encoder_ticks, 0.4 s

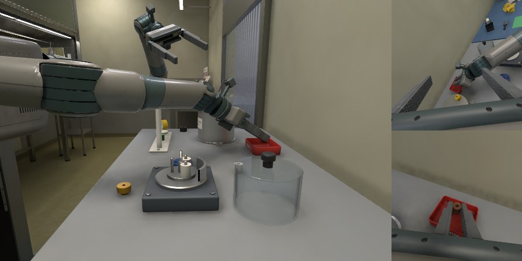R joints 85 -7 -93 57 -137 41 54, 853 251 900, 72 45 -54, 53 -85 0, 21. L joints 67 52 -19 132 -111 90 10, 600 262 1172, 81 -38 -44, -56 -74 -37, 128. Torso joints 595. Base. Camera 822 -513 1088, -25 94 -22, 97 25 0
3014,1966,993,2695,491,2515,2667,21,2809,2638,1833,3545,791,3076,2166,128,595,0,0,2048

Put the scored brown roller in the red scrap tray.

2985,1958,989,2665,471,2483,2663,0,2808,2638,1834,3546,791,3076,2166,128,595,0,0,2048
